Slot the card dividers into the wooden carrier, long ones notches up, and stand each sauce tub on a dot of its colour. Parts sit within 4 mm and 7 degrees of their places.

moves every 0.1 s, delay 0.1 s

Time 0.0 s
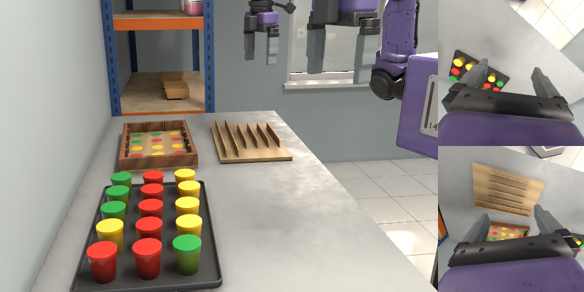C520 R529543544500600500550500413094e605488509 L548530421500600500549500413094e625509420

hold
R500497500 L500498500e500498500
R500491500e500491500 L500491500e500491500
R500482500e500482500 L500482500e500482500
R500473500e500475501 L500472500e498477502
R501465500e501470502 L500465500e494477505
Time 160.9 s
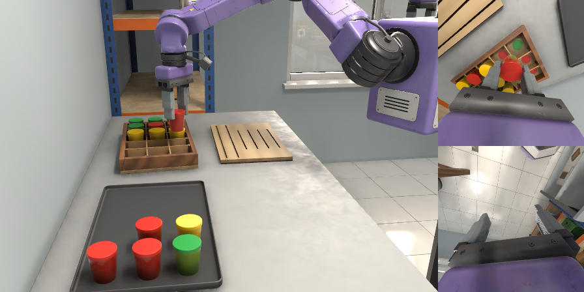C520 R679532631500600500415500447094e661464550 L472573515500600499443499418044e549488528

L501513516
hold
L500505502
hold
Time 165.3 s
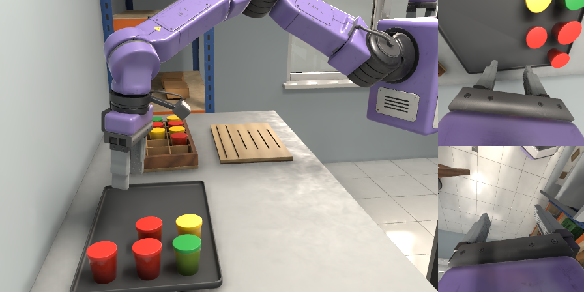C520 R678532631500600500415500447094e661464550 L457576419488599503479501402056e519496476

L490508428500493503500
L491512438500494503500
L493515451500494502500
L495516469
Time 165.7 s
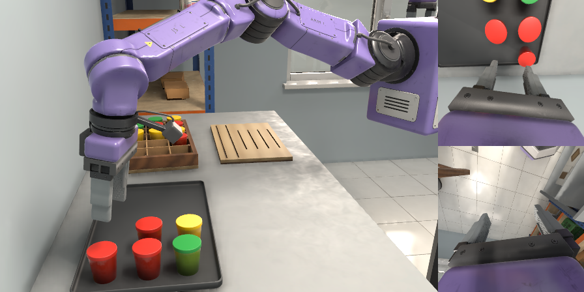C520 R678532631500600500415500447094e661464550 L455578399485599503486501401056e518508456

L497515484
L498510494499499501500
hold
hold
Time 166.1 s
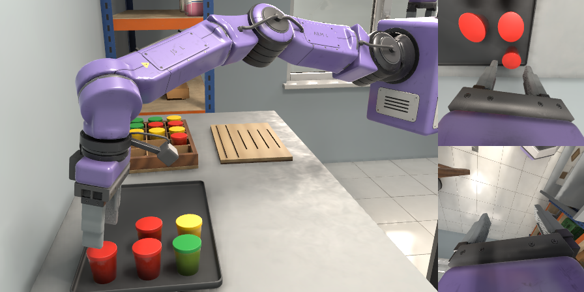C520 R678532631500600500415500447094e661464550 L453583389484599502490501400056e519516448

hold
L500500500
hold
L500501501
L499508501
L499516501500500501500
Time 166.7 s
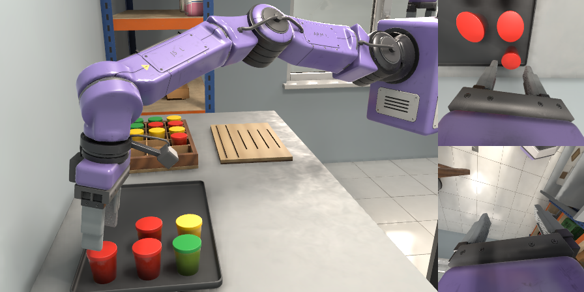C520 R678532631500600500415500447094e661464550 L453584389483599502491500400056e519516448

L499522500
L499524500
L499520500
L500514500
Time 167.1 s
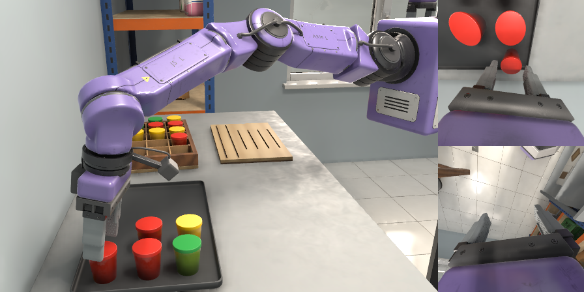C520 R678532631500600500415500447094e661464550 L453589389483598502491500400056e519518448

L500509500
hold
hold
L500500500500500500486
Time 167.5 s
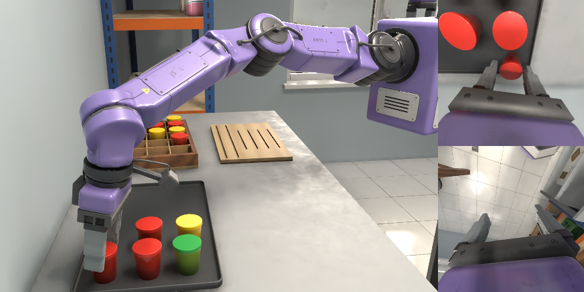C520 R678532631500600500415500447094e661464550 L453593389483598502491500400056e519520447

hold
hold
hold
hold
hold
